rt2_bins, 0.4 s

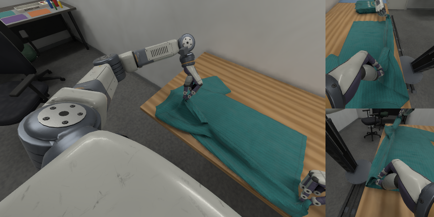R 393 -323 64, -57 0 -82, 14 99 -9, 0, tips 15 40 125, 16 53 126, 6 45 63, -10 43 56, -22 42 51. L 476 198 125, -57 1 -82, -25 95 19, 0, tips 14 -41 125, 16 -54 126, 6 -45 63, -10 -43 56, -22 -42 51. Base. Head 39 54. Camera 107 46 561, 46 37 -81, 63 -78 0

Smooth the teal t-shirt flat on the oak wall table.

0 136 128 119 127 135 127 255 128 128 128 128 128 128 128 128 128 128 128 128 128 128 128 150 128 104 132 129 135 255 128 128 128 128 128 128 128 128 128 128 128 128 128 128 128 128 128 128 128 128
